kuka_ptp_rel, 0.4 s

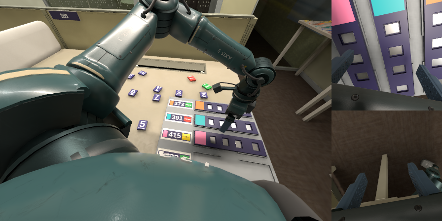R joints 94 45 -96 76 -87 88 -91, 551 -296 111, 0 -1 -100, -85 -53 0, 72. L joints 109 18 -119 93 -73 67 165, 464 58 78, 1 0 -100, 99 13 1, 110. Torso joints 287. Base. Head 42 49. Camera 87 52 461, 48 44 -76, 67 -74 0

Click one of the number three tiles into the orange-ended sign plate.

L: PTP_REL {A1 -0.61, A2 -2.49, A3 0.30, A4 9.00, A5 -4.36, A6 -2.96, A7 -0.68}
